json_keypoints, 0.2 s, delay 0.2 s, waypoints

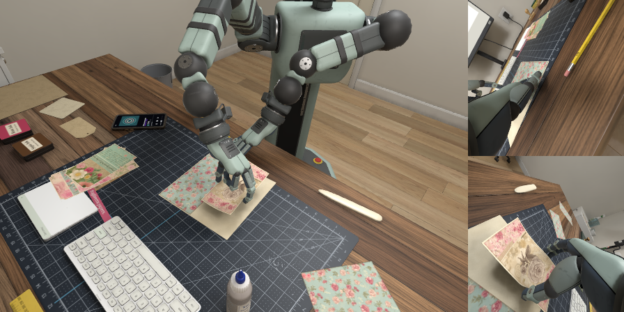R 610 -298 56, 12 -8 -99, 68 73 2, 72, tips 13 -2 104, 20 82 105, 5 82 105, -8 34 55. L 438 -236 -6, 4 4 -100, -51 86 1, 24, tips 46 -88 62, 22 -121 82, 3 -129 86, -15 -122 81. Camera 1048 -323 536, -75 4 -66, 4 100 2
{"right": {"points": [595.9, -287.7, 174.7, 579.1, -331.0, 55.0, 641.6, -264.1, 57.0], "thumb": [12.8, -2.3, 104.3], "index": [20.0, 81.5, 104.8], "middle": [5.1, 82.1, 105.3], "ring": [-8.3, 34.2, 54.8]}, "left": {"points": [432.3, -241.5, 113.4, 426.4, -217.1, -6.0, 448.9, -255.5, -6.7], "thumb": [46.4, -87.7, 62.1], "index": [22.5, -120.5, 81.6], "middle": [3.4, -129.0, 85.5], "ring": [-14.6, -121.8, 81.5]}}

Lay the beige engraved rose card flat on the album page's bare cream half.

{"right": {"points": [595.8, -287.9, 176.8, 580.3, -329.2, 57.1, 640.5, -266.4, 59.2], "thumb": [12.8, 1.0, 104.7], "index": [19.9, 80.3, 105.8], "middle": [5.0, 79.7, 105.4], "ring": [-8.3, 34.2, 54.4]}, "left": {"points": [432.9, -242.2, 112.6, 426.5, -217.9, -6.7, 448.9, -254.9, -7.6], "index": [22.5, -119.7, 82.0], "middle": [3.8, -125.9, 88.7], "ring": [-14.4, -121.1, 82.1]}}
